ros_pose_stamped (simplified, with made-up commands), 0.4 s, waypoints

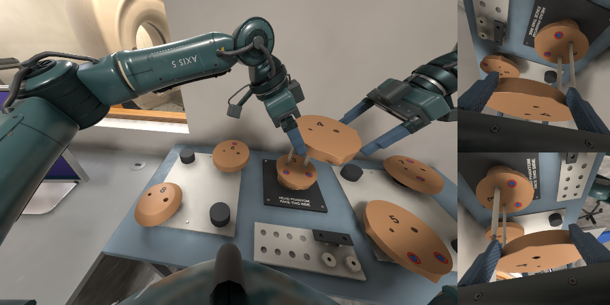R 412 -290 260, 2 56 -83, -100 4 0, 96. L 415 -151 259, -3 -56 -83, 100 -4 -1, 95. Base. Head 0 40. Camera 114 0 458, 76 0 -64, 0 -100 0
right_pose: {position: {x: 0.4121, y: -0.2896, z: 0.2597}, orientation: {x: -0.662, y: 0.690, z: 0.204, w: 0.210}}
right_gripper: {position: 0.0958}
left_pose: {position: {x: 0.4146, y: -0.1513, z: 0.2590}, orientation: {x: 0.690, y: 0.663, z: -0.212, w: 0.199}}
left_gripper: {position: 0.0954}
base: {forward: 0.0000, left: 0.0000, turn_left: 0.000}
head: {pan: 0.001, tilt: 0.701}

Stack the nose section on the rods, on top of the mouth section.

right_pose: {position: {x: 0.4771, y: -0.2945, z: 0.2547}, orientation: {x: -0.662, y: 0.686, z: 0.209, w: 0.219}}
right_gripper: {position: 0.0947}
left_pose: {position: {x: 0.4746, y: -0.1712, z: 0.2590}, orientation: {x: 0.692, y: 0.659, z: -0.214, w: 0.205}}
left_gripper: {position: 0.0946}
base: {forward: -0.0001, left: 0.0001, turn_left: 0.000}
